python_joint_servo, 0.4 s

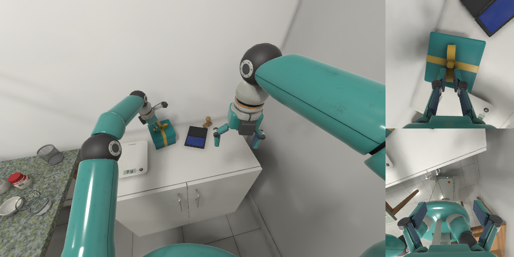R joints -30 18 83 -17 90 31, 427 -100 352, 0 0 -100, 0 -100 0, 96. L joints 3 58 45 -14 61 -54, 712 241 121, 27 -10 -96, -78 -60 -16, 15. Torso joints 521. Camera 142 5 700, 70 5 -71, 7 -100 0
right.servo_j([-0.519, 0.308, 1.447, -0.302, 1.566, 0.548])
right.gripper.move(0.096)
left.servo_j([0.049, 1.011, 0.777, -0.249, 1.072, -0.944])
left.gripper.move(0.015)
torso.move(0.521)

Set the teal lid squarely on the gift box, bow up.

left.servo_j([0.045, 1.013, 0.766, -0.255, 1.087, -0.940])
left.gripper.move(0.056)
